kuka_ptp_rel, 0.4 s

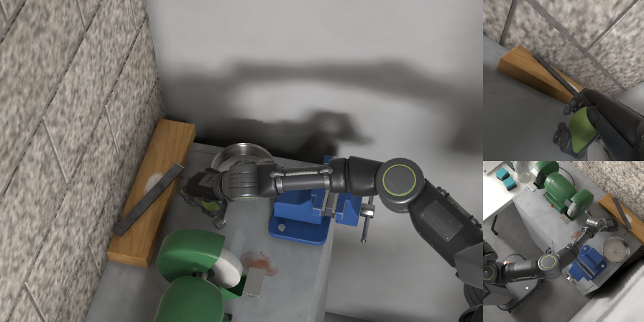R joints 104 44 59 58 -98 -45 46, 680 -323 938, 7 -2 -100, 92 -39 7, 10, tips 18 32 98, 21 66 97, 7 50 62, -12 46 56, -25 45 51. Torso joints 763. Camera 305 592 2421, 17 -57 -80, -97 -24 -3

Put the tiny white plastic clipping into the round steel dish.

PTP_REL {A1 3.39, A2 10.84, A3 0.68, A4 3.87, A5 -5.35, A6 7.27, A7 -12.78}
GRIP(0.0)
